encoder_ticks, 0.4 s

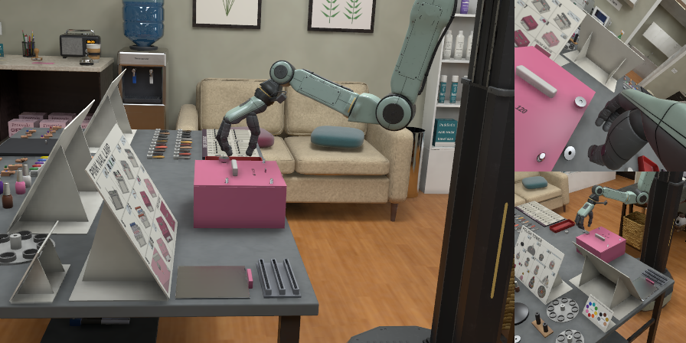R joints 26 6 104 15 -75 -23, 577 -165 137, 0 0 -100, 100 -3 0, 39, tips 18 26 148, 28 84 150, 5 85 150, -16 86 145. Torso joints 733. Base. Camera 698 1608 577, -10 -96 -27, -100 9 4
2341,2116,3226,2215,1193,1784,39,18,26,148,28,84,150,5,85,150,-16,86,145,733,0,0,2048

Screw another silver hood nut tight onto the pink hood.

2509,2136,3114,2377,1162,1462,40,19,26,149,28,85,150,5,86,150,-16,86,145,733,0,0,2048
